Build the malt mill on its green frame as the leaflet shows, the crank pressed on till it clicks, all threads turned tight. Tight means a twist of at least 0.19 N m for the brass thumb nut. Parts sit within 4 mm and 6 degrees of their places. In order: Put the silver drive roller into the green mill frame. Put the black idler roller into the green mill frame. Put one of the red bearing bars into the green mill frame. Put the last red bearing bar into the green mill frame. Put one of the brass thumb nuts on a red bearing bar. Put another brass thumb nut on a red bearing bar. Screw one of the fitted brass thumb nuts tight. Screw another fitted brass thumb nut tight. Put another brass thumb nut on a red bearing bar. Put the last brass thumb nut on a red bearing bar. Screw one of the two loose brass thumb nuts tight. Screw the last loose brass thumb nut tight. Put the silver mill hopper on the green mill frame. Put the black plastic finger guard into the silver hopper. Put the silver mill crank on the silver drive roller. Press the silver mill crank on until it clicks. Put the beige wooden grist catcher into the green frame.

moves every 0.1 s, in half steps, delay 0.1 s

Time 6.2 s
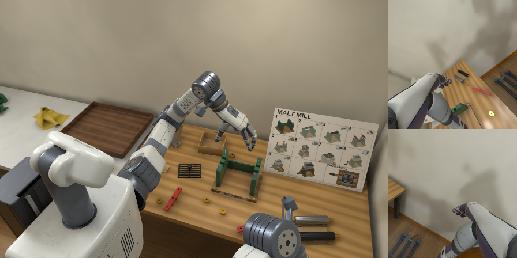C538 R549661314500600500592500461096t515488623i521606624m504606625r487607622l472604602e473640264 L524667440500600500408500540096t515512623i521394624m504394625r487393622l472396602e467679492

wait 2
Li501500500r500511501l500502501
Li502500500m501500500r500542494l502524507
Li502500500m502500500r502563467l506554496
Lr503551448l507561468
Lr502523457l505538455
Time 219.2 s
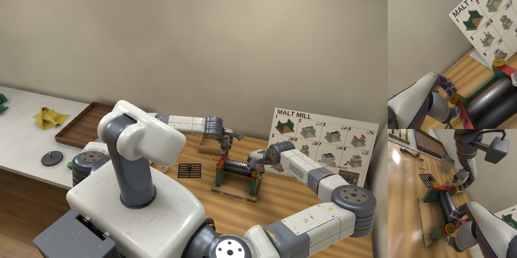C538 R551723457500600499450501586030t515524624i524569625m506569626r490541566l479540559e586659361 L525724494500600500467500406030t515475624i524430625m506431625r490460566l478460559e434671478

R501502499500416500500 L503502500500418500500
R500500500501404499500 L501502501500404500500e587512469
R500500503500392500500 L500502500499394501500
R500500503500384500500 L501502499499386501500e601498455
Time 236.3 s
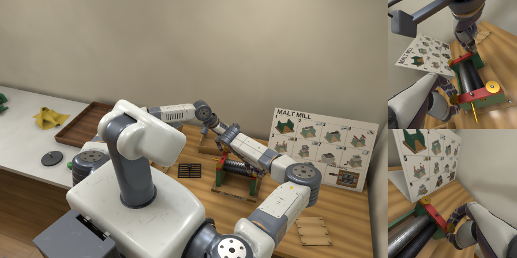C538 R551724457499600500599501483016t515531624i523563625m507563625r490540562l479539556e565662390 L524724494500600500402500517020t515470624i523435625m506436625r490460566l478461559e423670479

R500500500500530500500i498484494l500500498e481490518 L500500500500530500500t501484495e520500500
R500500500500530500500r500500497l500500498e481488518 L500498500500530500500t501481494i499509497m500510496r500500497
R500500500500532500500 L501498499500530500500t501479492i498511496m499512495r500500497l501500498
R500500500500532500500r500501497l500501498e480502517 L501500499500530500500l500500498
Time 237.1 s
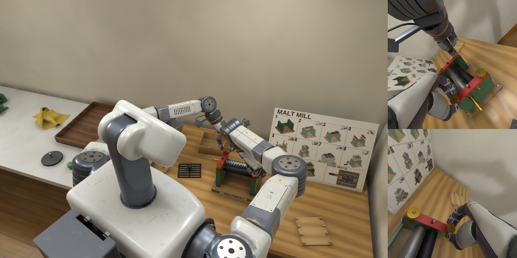C538 R551724458500600501582500443016t514532624i525562625m506563625r490541557l479541552e557660396 L525724495500600500418500558016t517468624i524436625m505438625r491460559l479461553e433671478

R501500499500532500500 L501500499500530500500t500473489i498513496m500513494
R500500500500532500500m499483492r500501499l500501499 L500500497500530500500t500470487i498515495m500515493r499499498
R499500499500532500500 L500500497501532501500r499499499l500499499
R499500499500530500500t510532486i497486495r500501499 L501500499501530501500t499470487
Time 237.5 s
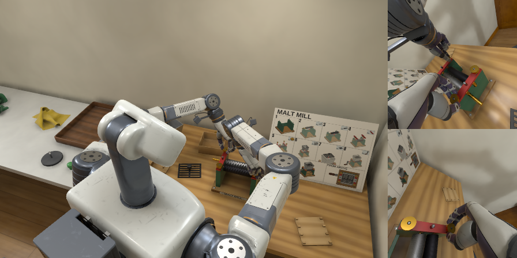C538 R551724458500600500568500426016t511532624i525561625m507564626r490542556l478542551e553661399 L525724495500600500433500574016t517468624i524437625m505438625r490459557l479459552e440671476

R499500499500522500500 L499498499500522500500
R499500499500494500500 L499498499500494500500t498470487r500499499l500499499
Rt514532486m497480491
hold
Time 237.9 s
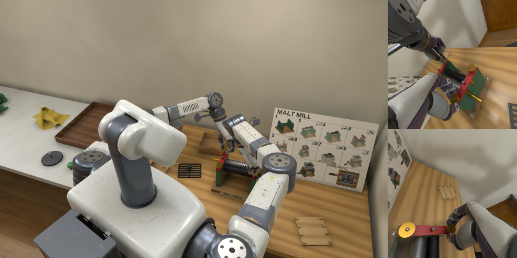C538 R551724458501600500566499425016t511532624i525561625m507564626r490543556l478542551e552661399 L525724495500600500435500576016t517468624i524437625m505438625r490458556l478458551e441671476

hold
Rt512532486i496485494m501484493
R503498500500504500500 L500500500500502500500
R503498500501510501500 L499500499500508500500t498470487i497514495r500499500
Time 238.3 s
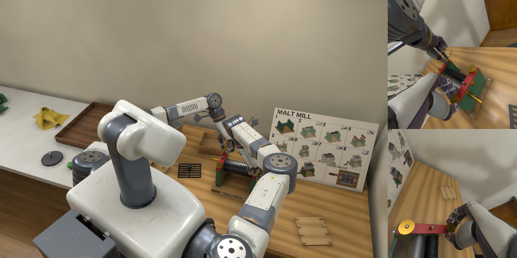C538 R550724457500600500566500424016t515531624i525562625m506561625r490543556l478542551e552661399 L525724495500600500435500576016t517468624i524437625m505438625r490458556l478458551e442671476

R504498501501516501500 L500498497500514500500
R504498501501522501500i495483493m499485492 L501498499500522500500
R504498501501526499500e489498505 L501498499500526500500
R504498501501518499500 L500498497500518500500
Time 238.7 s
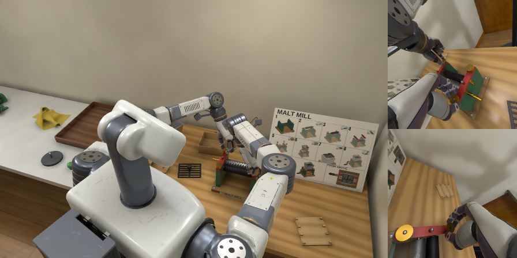C538 R550724457500600500555500416016t515531624i524563625m506561625r490543556l478542551e551662400 L525724495500600500445500584016t517468624i524437625m505438625r490457556l478458550e446670475

hold
Lt497470486m501514493
hold
R500500500500500500500 L500500500
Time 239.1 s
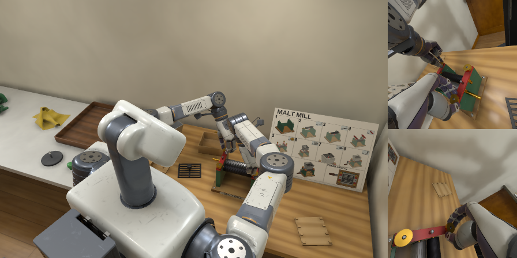C538 R550724457500600500552500415016t515531624i523564625m506561625r490543556l478542551e550662400 L525724495500600500448500585016t517468624i523437625m505438625r490457556l478458550e447670474

hold
Rm499487494
Lt496470487
R500500500500500500500 L500500500
hold
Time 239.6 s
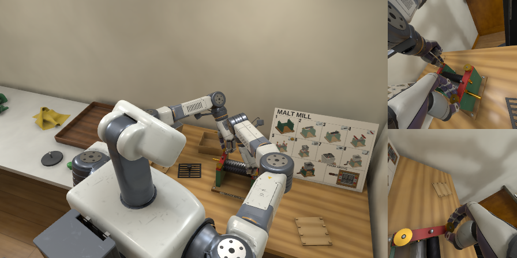C538 R550724457500600500553500415015t516532624i523564625m505560624r490543556l478542551e550662400 L525724495500600500448500585016t516468624i524437625m506438625r490457556l478458550e448670474

Rt507532486i498480493m501489495
hold
Rt506529488i497482494m500490496 Lt497473489i498512496m500513494
Rt502513496i498492497m499495498 Lt497487496i499506499m500506498
Rt500499500i499500500m499500500 Lt500501500i500499500m500499500
Rt500497500i500503500m500502500 Lt500503500i500498500m500498500
Rt501496500i500504500m500504500 Lt500504500i500496500m500496500
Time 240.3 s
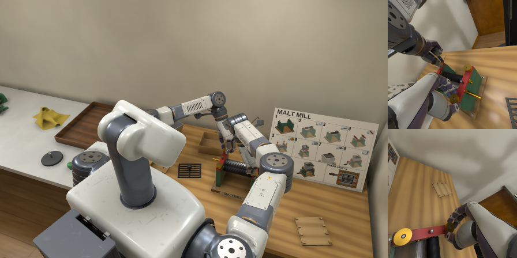C538 R550724457500600500553500415018t516530624i524565626m505561625r490543556l478542551e550662400 L525724495500600500448500585019t517470624i524435625m505437625r490457556l478458550e448670474

Rt500494500i500507500m500508500r500498502l500499501 Lt499506500i500494500m500494500r500501502l500501501
Ri500503500m501509500r500498506l501497503 Lt499505500i500496500m501494500r500500504l501502505
Rt499497500i500500499m501505500r500499505l501498506 Lt499503500i500499500m501497500r500501504l500502504
Ri500498500r500500503l500499504 Lr500502506l501502506
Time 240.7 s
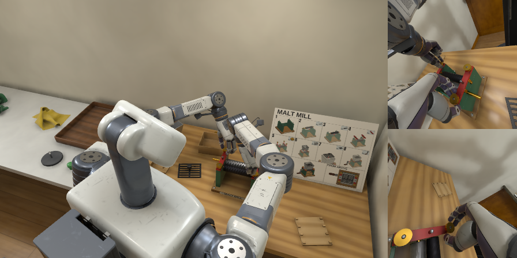C538 R550724457500600500553500415031t516524624i524571626m506569625r490540559l478540553e550662400 L525724495500600500448500585031t516476624i524430625m506430625r490457559l478460553e448670474

Rt499500500i500499500r500500502l500500502 Lr500502505
Rr500500502l500500502 Lr500500503l501500504
R503500500500492500500m500500501 L500498500500490500500r500500502l500500502
R504498501501478499500t500501500r500500502 L499498499500476500500r500500502
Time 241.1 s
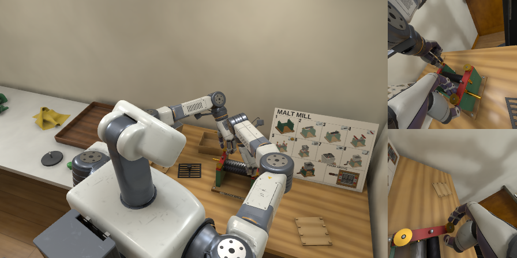C538 R550724457500600500553500415031t515524624i524569625m506570625r490541562l478540557e551662400 L525724495500600500448500585031t516476624i524431625m506430625r490459564l479461559e447670475

R504496501501448499500r500500502l500500502 L499500499500448500500
R500496500500418500500r500500502 L499500499500418500500
R501498499500404500500r500500502e553466466 L497498500500404500500e396502519
R499498499500406500500l501499501 L499496499499404499500
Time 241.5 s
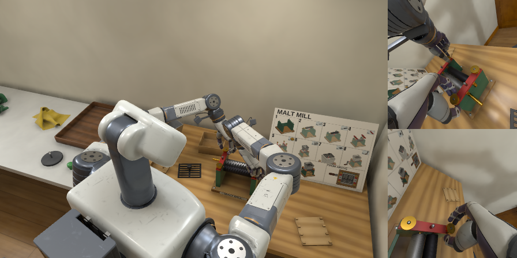C538 R551724457500600500584500445030t515524624i524569625m506570626r490541565l478540559e559657395 L524724495499600501417499555031t516476624i524431625m506430625r490459566l478461559e430672478

R500498497500420500500 L500498497500418497500
R500498500500442500500 L501500496500440497500
R500500500500464500500 L501500499499462499500
hold
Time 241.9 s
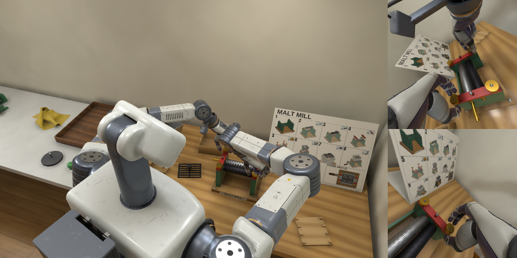C538 R551724457500600500600500493030t515524624i524569625m506570626r490541566l479539560e566653389 L525724494500600501400500507031t516476624i524431625m506430625r490459566l478461559e421670479

hold
R501500501500500500500
hold
R500500500
Rt500505500i500495500m500494500 Lt499496500i500505500m500505500
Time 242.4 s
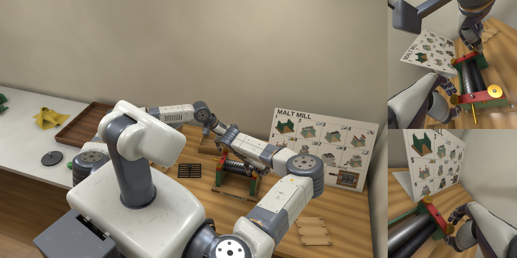C538 R551724457500600500600500497030t515524624i524569625m506570626r490541566l479539560e566653389 L524724494500600500400500503031t516476624i524431625m506430625r490459566l478461559e421670479

L500502500
R500502500i500495500m500494500 Li500505500m500505500
R500502500500502500500t500499500i500495500m500494500 Lt500497500i500505500m500505500
R500502500i500494500m500499500 Lt500497500i500501500m500499500
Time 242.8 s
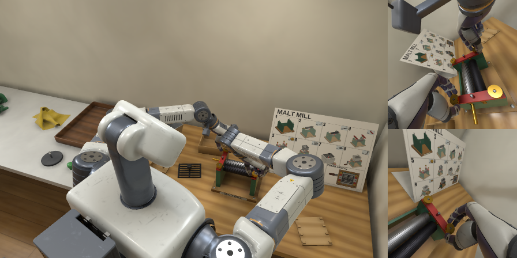C538 R551724457500600500600500497021t515527625i524564626m506563626r490541566l479539560e566653389 L525724494500600500400500503022t515472624i524436626m506435626r490459566l478461559e421670479

Rt501511497i499495498m500495497r500500499l500501499 L500502500500502500500i500499500m500499500
R497502500500506500500t502525492i498491496m500490495r500500497l500500497e494496506 L499502501500508500500t501496499i499504499m500504499
R497502500500518500500t504535486i498486494m499485493l501500497 L500500500500518500500t502484495i498511497m499510496r500500498l501499498
R499500501500528500500t503532487i498484494m499485493r500500497l501500497 L500500500500526500500t502478493i498514496m499513495r500500497
